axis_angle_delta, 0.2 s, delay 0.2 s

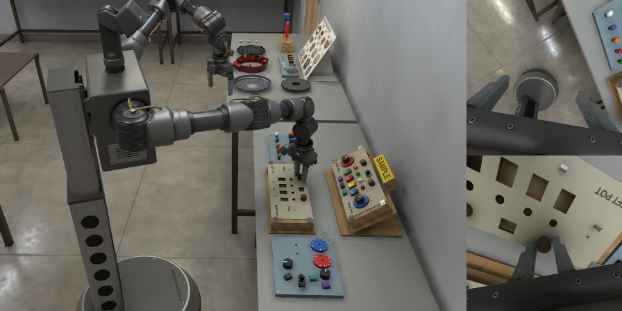R 674 -152 68, 0 0 -100, -32 95 0, 28. L 481 283 268, 0 0 -100, 47 -88 0, 110. Camera 1 -1415 1069, 25 80 -54, 95 -30 0

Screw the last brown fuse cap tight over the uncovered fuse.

right position: 0.0 -0.1 0.0; rotation: -0.01 0.00 1.00 53.2; gripper: 2.8
left position: 0.0 0.0 0.0
